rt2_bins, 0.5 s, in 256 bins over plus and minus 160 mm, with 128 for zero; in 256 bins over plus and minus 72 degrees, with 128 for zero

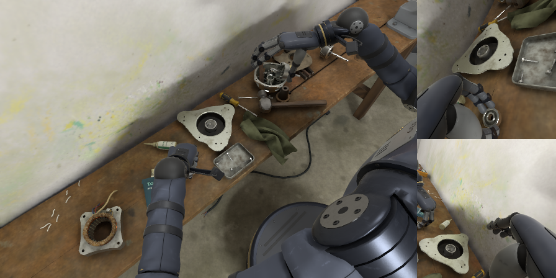R 466 -101 206, 17 47 -87, 66 60 45, 96, tips 15 -12 123, 21 106 124, 4 106 125, -13 107 122, -28 104 102. L 464 217 26, 1 -1 -100, -68 73 -2, 25, tips 15 -24 124, 24 -63 126, 6 -64 125, -10 -41 57, -21 -41 52. Base. Camera 137 405 783, 41 -33 -85, -66 -75 -3

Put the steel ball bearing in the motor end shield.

0 128 128 128 128 128 128 0 128 128 128 128 128 128 128 128 128 128 128 128 128 128 128 143 99 155 126 121 128 228 128 128 128 128 128 128 128 128 128 128 126 127 128 127 127 128 128 128
